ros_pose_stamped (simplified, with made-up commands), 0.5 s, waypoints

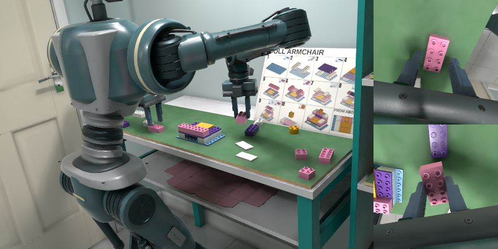R 417 -152 103, 0 -1 -100, 41 -91 1, 30. L 318 208 57, 0 0 -100, -100 -3 0, 44. Base. Camera -535 -880 531, 64 68 -35, 69 -71 -12
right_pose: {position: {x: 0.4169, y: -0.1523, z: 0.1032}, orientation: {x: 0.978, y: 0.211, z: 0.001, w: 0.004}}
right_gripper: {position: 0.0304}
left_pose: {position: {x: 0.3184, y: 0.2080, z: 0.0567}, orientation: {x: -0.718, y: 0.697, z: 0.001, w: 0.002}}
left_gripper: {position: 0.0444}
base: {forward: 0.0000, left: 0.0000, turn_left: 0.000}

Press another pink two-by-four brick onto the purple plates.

right_pose: {position: {x: 0.3761, y: -0.0595, z: 0.0999}, orientation: {x: 1.000, y: 0.013, z: -0.001, w: 0.003}}
right_gripper: {position: 0.0001}
left_pose: {position: {x: 0.3185, y: 0.2081, z: 0.0566}, orientation: {x: -0.718, y: 0.696, z: 0.001, w: 0.002}}
base: {forward: 0.0001, left: -0.0001, turn_left: 0.000}
